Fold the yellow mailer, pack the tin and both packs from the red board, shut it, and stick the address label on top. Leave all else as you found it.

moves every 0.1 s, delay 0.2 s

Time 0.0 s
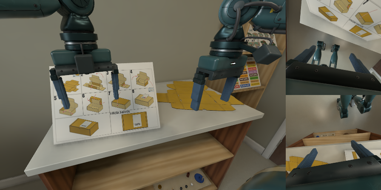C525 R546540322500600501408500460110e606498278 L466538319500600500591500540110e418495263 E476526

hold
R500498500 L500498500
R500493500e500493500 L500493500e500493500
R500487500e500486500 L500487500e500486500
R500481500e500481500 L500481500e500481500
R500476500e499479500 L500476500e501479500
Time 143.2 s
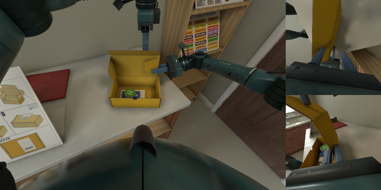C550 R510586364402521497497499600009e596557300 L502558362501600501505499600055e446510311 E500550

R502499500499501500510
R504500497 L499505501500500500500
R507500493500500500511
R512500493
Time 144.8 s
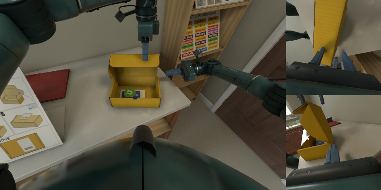C550 R528597370402518504504500600000e596561298 L501566359500600496505504600056e445514312 E500550

R454511502
R451503500 L499503502
R454501500
R472500500
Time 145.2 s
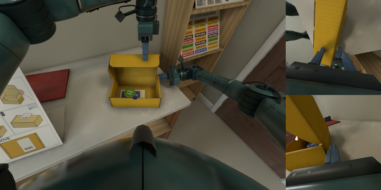C550 R511605372402517505505500600000e584568302 L501566359500600496505504600055e445514312 E500550

hold
hold
hold
R499501496500499500500 L499512490500498500500
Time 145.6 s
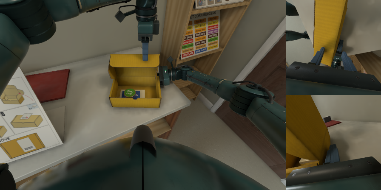C550 R501605372402517505505500600000e578569304 L501566359500600496505504600055e445514312 E500550

R498501493500497500500 L498522479500497500500
R498500495 L498528475500498500500e481502501
R499500498 L498529478501499501500
L499526481508499501500
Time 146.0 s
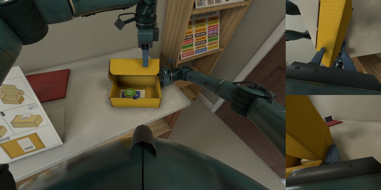C550 R501605371402517503503500600000e579569303 L501571353501600495503505600056e441515312 E500550

L499523485517499500500
L499520488521500500500
L499519490522500500500
L499520492522500500500
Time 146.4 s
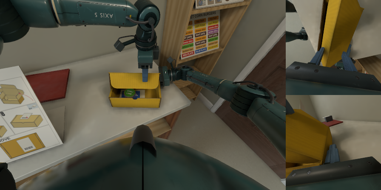C550 R501605370402517502502500600000e579568303 L501581344500599511502489599056e433513311 E500550

L499520494522500500500
L499520495522500500500
L500519497520500499500
L500512499513500499500
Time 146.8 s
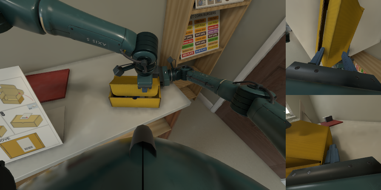C550 R501605370402517503503500600000e579568303 L501589340501591542503458591056e431509310 E500550

hold
hold
hold
L500502501493499500503
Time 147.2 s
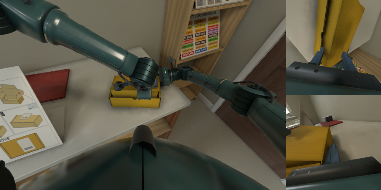C550 R501605370402517503503500600000e579568303 L501593338502584554502446584056e434509310 E500550

L500504498485499500504
L500505497482500500500
L501504495482500500500
L501504495482500500500
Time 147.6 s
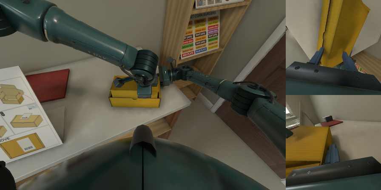C550 R501605370402517503503500600000e579568303 L500594337501591541502459591060e432510310 E500550

R500500500 L500505496481500501500
L500508496481501501500
L500510497482501500500
L500512498485500500500
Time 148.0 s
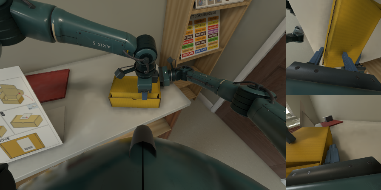C550 R501605370402517502503500600000e579569303 L501595335500599514502486599060e431515312 E500550

L500512499488500500500
L500508500493500500503
hold
hold
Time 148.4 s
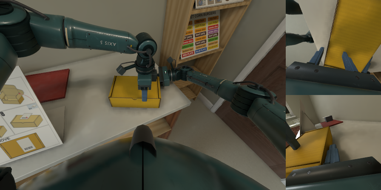C550 R501605370402517503503500600000e579569303 L501599334500600494502506600060e432522313 E500550

hold
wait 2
R522494504500500499500 L495483501500500500500
R543487506500500497500e525482497 L489461501502500499500
R550477500500501493500e540473493 L481451501505499497500
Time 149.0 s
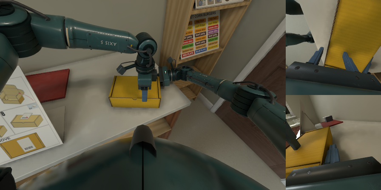C550 R501605370402517503503500600000e579569303 L501599334500600494502506600062e432523314 E500550

R544471490500500489515e548466486 L472454500507499496500
R541469485500500486500 L467456501509499496500
R539469483499500485518 L466457501509499496500e458478475
R537470478499501485500 L466458501509499495500e459482473
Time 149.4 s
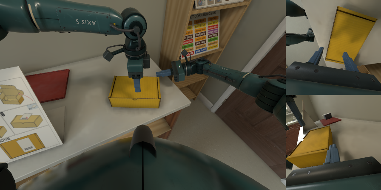C550 R520596369404527503503500600002e595558300 L492581335504600501502499600063e420513309 E500550

R532472471500500485500 L465458501509499495503e461487472
R523476461500500487500 L465458501509499496500e463491471
R515481453499500488500 L465459501509499496500e466495470
R512484449499499488500 L463462501509499495500e466500468
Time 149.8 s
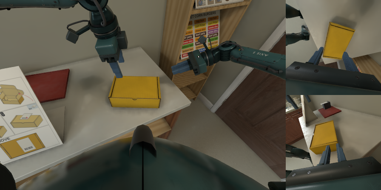C550 R535583359412548504504500600020e612541290 L477562335511598515499485599065e402505297 E500550

R510485452499499489500 L459465501510499495500e465506466
R505491470499499493500 L455470502511498495500e465511464
R501498490 L452476502511498495503e466516461
L450482503511498494500
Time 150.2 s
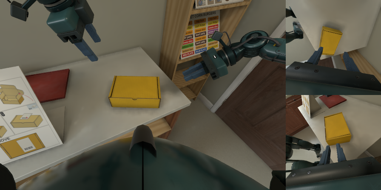C550 R541575338422563504505500600020e624532274 L461545336518594529496471596066e386505283 E500550

L448486502512499494500
L447489501513499494500
L447490501512498494500
R500500500 L447490502512498494500
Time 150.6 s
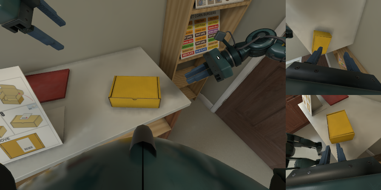C550 R541575336423564503504500600020e625531272 L439536337526585546490455589069e371515265 E500550

L447490502512498494503
L447490501512498494500
L450490501512498495500
L469494500507499497500
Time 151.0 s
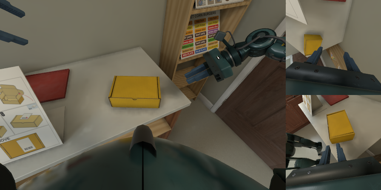C550 R541575336423564503504500600020e625531272 L415531338532572561483440579072e364529247 E500550

L490498500
hold
hold
hold
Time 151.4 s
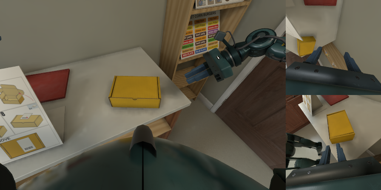C550 R541575336423564503504500600020e625531272 L401529338535563569479433571072e364535239 E500550

hold
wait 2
B499502500
B498505500
B496508500
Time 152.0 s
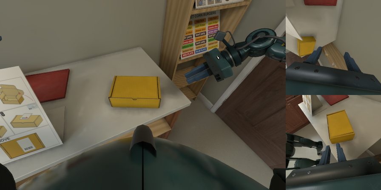C550 R541575336423564503504500600020e625531272 L401529338534563569479433571072e363535239 E500550

B495511500
B493514499
B492517499
B491520500
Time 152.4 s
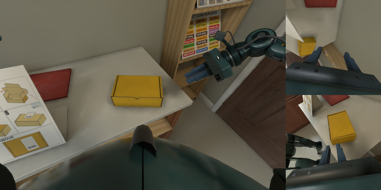C550 R541575336423564503504500600020e624531272 L401529338534563569479433571072e363535239 E500550

B490523500
B488526499
B487528499
B486530499
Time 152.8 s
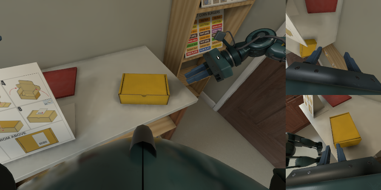C550 R541575336423564503504500600020e624531272 L401529338534563569479433571072e363535239 E500550

B485531499
B484533499
B484535500
B484537500
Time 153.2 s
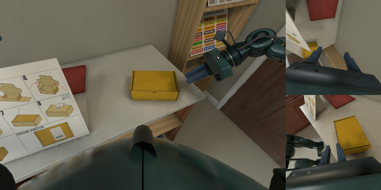C550 R541575336423564503504500600020e625531272 L401529338534563569479433571072e363535239 E500550

B483537499
B482538499
B482539499
B482539499
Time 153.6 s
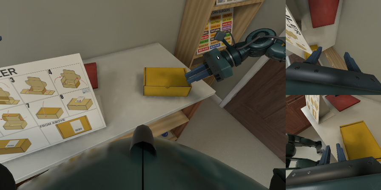C550 R541575336423564503504500600020e623531271 L401529338534563569479433571072e361535238 E500550

B482539499
B482538499
B483538499
B483537499
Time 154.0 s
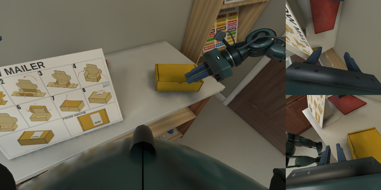C550 R541575336423564503504500600020e625531272 L401529338534563569479433571072e364535239 E500550

B483536500
B484534500
B485533499
B486531499
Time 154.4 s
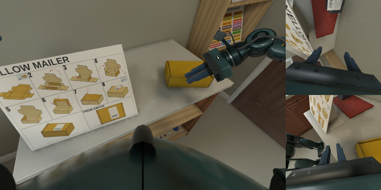C550 R541575336423564503504500600020e625531272 L401529338534563569479433571072e364535239 E500550

B487529499
B488526499
B489524500
B490522500
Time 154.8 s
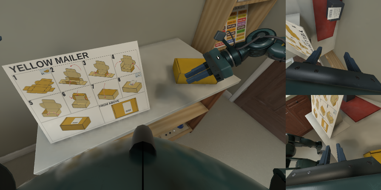C550 R541575336423564503504500600020e625531272 L401529338535563569479433571072e364535239 E500550

B491519500
B492516499
B494512499
B496509500
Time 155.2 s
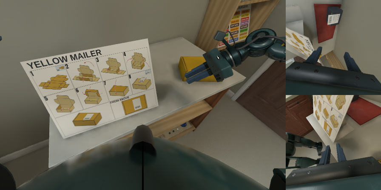C550 R541575336423564503504500600020e625531272 L401529338535563569479433571072e364535239 E500550

B497506500
B498504500
hold
hold
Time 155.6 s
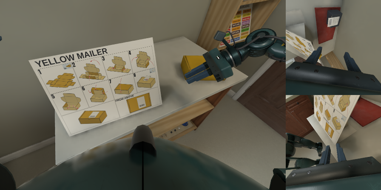C550 R541575336423564503504500600020e625531272 L401529338535563569479433571072e364535239 E500550

hold
hold
hold
L494511519
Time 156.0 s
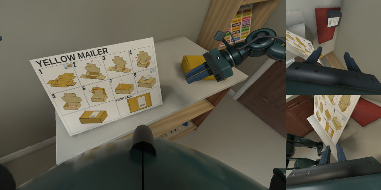C550 R541575336423564503504500600020e625531272 L401529338534563569479433571072e363535239 E500550

L489523538
L488529546
L489529544
L491532541501499500500
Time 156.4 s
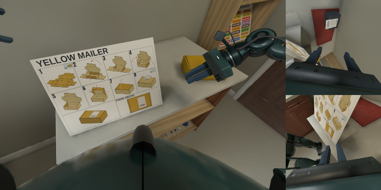C550 R541575336423564503504500600020e625531272 L399535348535564569479434572072e364533243 E500550

L494536539
L500540535
L504544529
L508546524e505502518
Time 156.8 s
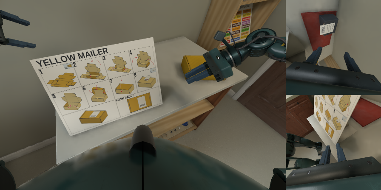C550 R541575336423564503504500600020e625531272 L396550366534563569479433571072e365530253 E500550

L511548521e506502520
L513549519e507504522
L513546517
L507528510
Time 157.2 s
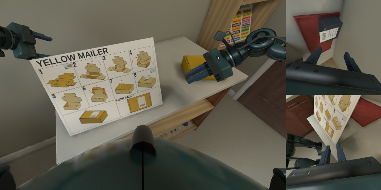C550 R541575336423564503504500600020e625531272 L400570376534563569479433571072e368531262 E500550

L502509503
hold
hold
L505515504
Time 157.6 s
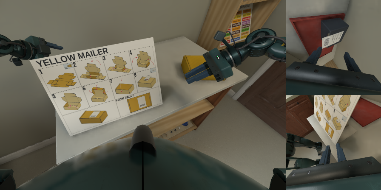C550 R541575336423564503504500600020e625531272 L402580380534563570479433571072e370533268 E500550

L509529509
L509527511
L506517512
L506512512
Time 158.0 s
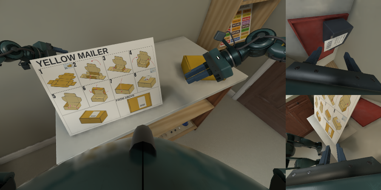C550 R541575336423564503504500600020e625531272 L405588382534563570479433571072e371535271 E500550

L506510511
L503506507
hold
hold
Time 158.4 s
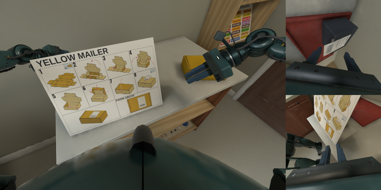C550 R541575336423564503504500600020e625531272 L408593387534563570479433571072e374537277 E500550

L500500500500500500460
L500500500500500500460
L500500500500500500460
L500499500500500500460
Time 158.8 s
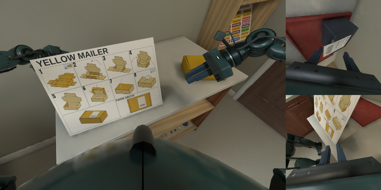C550 R541575336423564503504500600020e625531272 L408593387534563570479433571062e375537278 E500550

L500499501500500500460
L499500503501500500460
hold
hold
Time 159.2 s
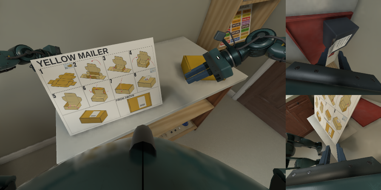C549 R541575336423564503504500600020e624531273 L408593386535563569479433572027e374537278 E500550

hold
hold
hold
hold
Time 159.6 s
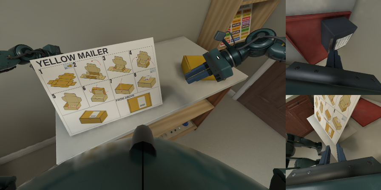C550 R541575336423564503504500600020e624531272 L408592387535562570479432570000e375538278 E500550

hold
hold
hold
hold
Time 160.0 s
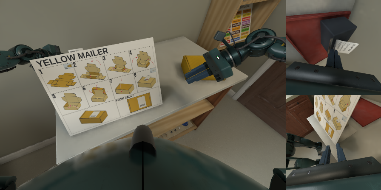C550 R541575336423564503504500600020e625531272 L408592387534562571479432570000e374537277 E500550

hold
hold
L500503498
L499494500
L499483502
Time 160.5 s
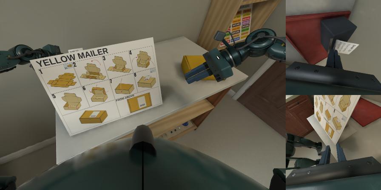C550 R541575336423564503504500600020e625531272 L408592387534562571479432570000e374537277 E500550

L498473505
L498470506499500500500
L498466506
L499463503500501500500e501485500
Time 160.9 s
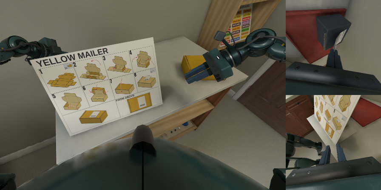C550 R541575336423564503504500600020e625531272 L407584389535563570479433571000e375535277 E500550

L502459494500503500500
L504456485500504500500
L505455480500504500500
L507455478500505500500
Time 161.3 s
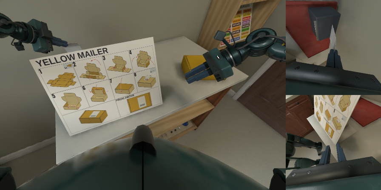C550 R541574336423564503504500600020e625531272 L407569389536563569480433572000e375529277 E500550

L507455478500506500500
L506455478500506500500
L507455478500506500500
L506458480500505500500e499488493
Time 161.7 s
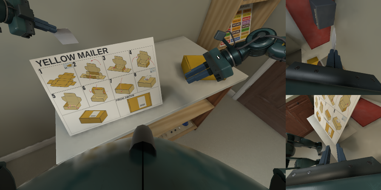C550 R541574336423564503504500600020e625531272 L410547379541563566486433573000e372525270 E500550

L504474488
hold
hold
hold
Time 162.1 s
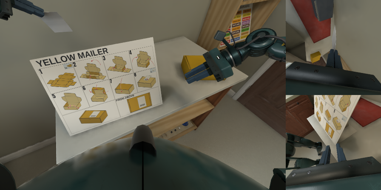C550 R541574336423564503504500600020e624531272 L412533372545563564490433573000e371521267 E500550

L500500500500501500500
hold
B500499500
B501497500
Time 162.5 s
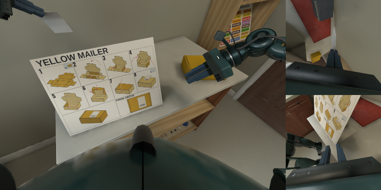C550 R541575336423564503504500600020e625531272 L412533372545563563491433574000e371521267 E500550

B503494500
B504490500
B505487500
B506484500
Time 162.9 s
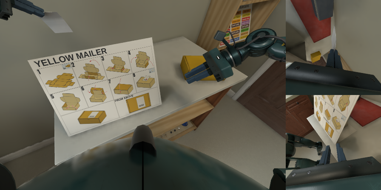C550 R541574336423564503504500600020e624531272 L412533372545563563491433574000e371521267 E500550

B507481500
B508478500
B509476500
B510474500
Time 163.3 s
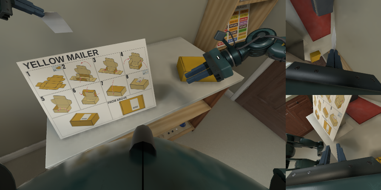C550 R541574336423564503504500600020e624531272 L412533372545563563491433574000e370521267 E500550

B511471500
B511469500
B512467500
B513465500
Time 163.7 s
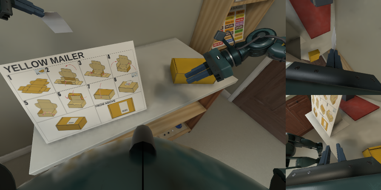C550 R541574336423564503504500600020e625531272 L412533372545563563491433574000e371521267 E500550

B514464500
B514463500
B514462500
B514461500
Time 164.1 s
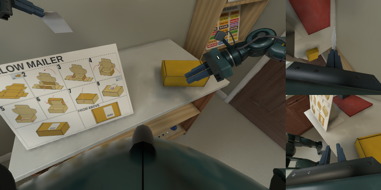C550 R541575336423564503504500600020e623531271 L412533372545563563491433574000e369521266 E500550

B514461500
B514461500
B515462500
B514462500
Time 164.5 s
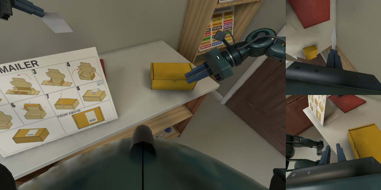C550 R541575336423564503504500600020e622531271 L412533372545563563491433574000e369521266 E500550

B514463500
B513464500
B513465500
B512467500
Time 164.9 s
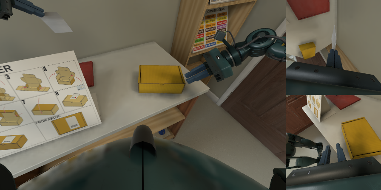C550 R541575336423564503504500600020e623531271 L412533372545563563491433574000e369521266 E500550

B512469500
B511471500
B510473500
B509475500
